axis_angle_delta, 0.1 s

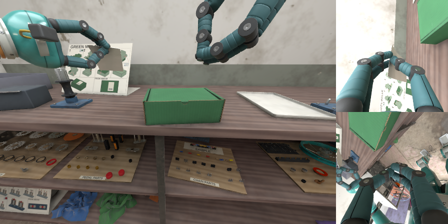R 392 -58 193, 16 50 -85, -67 -58 -47, 0, tips 0 -3 145, 12 5 146, -12 5 146. L 533 171 206, 81 -58 -3, -4 0 -100, 0, tips 0 4 145, 12 -6 145, -12 -7 146. Base. Head 0 25. Camera 199 -1 181, 91 0 -42, 0 -100 0

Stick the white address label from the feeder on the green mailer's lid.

right position: -0.1 0.1 0.0; thumb: 0.0 0.2 0.0; index: 0.0 -0.2 -0.1; middle: 0.0 -0.1 0.0
left position: -0.1 0.1 0.0; rotation: -0.30 -0.04 0.95 0.1; thumb: 0.0 -0.9 -0.4; index: 0.0 0.6 -0.3; middle: 0.0 0.5 -0.3
base: 0.1 -2.9 -1.0
